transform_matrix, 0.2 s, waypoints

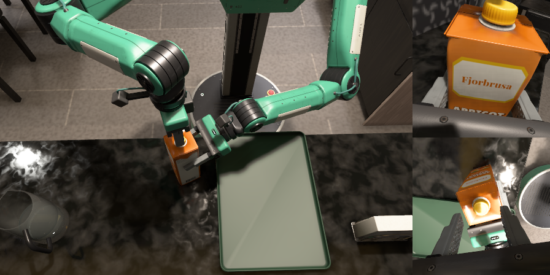R 621 -264 279, 3 1 -100, -96 -29 -4, 51. L 623 -259 144, 39 -87 -30, -91 -41 0, 68. Camera 943 -196 867, -46 0 -89, 2 100 -1
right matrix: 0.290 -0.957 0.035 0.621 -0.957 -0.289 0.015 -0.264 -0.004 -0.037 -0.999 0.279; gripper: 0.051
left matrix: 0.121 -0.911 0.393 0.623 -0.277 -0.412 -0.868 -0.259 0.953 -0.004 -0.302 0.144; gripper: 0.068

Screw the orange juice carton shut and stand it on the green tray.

right matrix: 0.288 -0.944 0.162 0.615 -0.957 -0.289 0.013 -0.276 0.034 -0.159 -0.987 0.307; gripper: 0.055
left matrix: 0.119 -0.912 0.393 0.623 -0.277 -0.411 -0.869 -0.258 0.953 -0.006 -0.302 0.162; gripper: 0.062
